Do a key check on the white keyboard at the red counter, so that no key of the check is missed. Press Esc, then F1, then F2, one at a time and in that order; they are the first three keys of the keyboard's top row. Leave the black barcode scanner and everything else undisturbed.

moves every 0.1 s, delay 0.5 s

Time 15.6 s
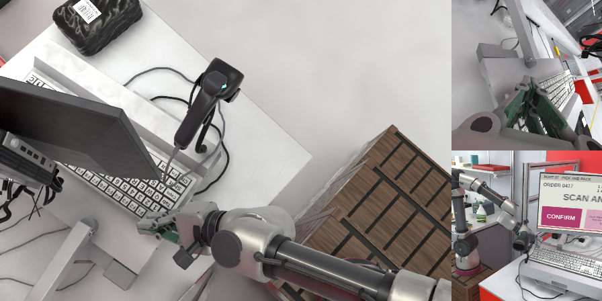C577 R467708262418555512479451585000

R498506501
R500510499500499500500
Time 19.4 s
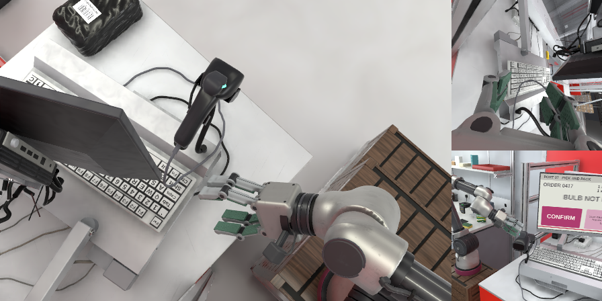C577 R506684268416551516471432567096

hold
hold
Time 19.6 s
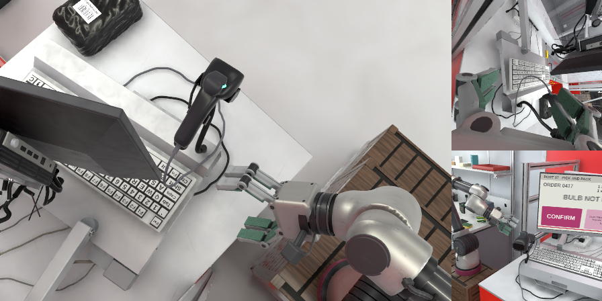C577 R509683268416552516470432567112

hold
hold
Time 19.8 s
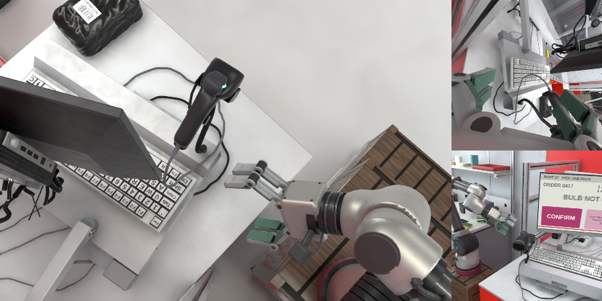C577 R510683268416552516470432567112

R501499502
hold
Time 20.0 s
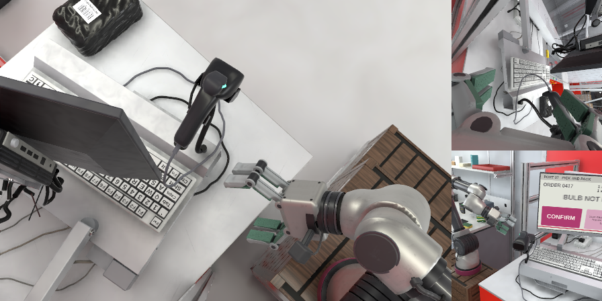C577 R510683268416552516470432567112

hold
hold
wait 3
